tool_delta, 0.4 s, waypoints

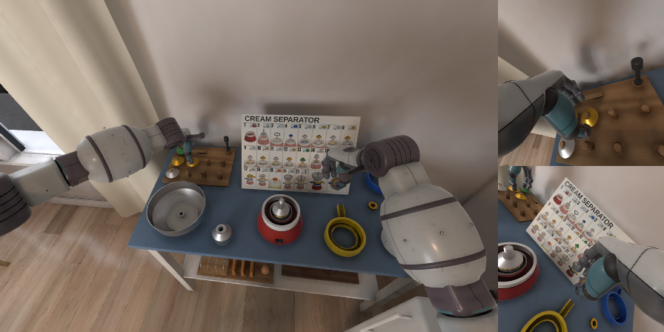R 236 624 460, 0 100 0, -24 1 97, 26, tips 21 35 153, 34 82 154, 9 81 154. L -296 728 701, 0 100 1, 25 1 -97, 60, tips 22 -18 153, 34 -98 155, 9 -98 155. Base. Camera 810, -4 76 65, 100 6 0

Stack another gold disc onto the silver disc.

R499500500500500500501t500500499i500501500m500501500 L497495508501500499501t500500500i500500500m500501500 B500500500
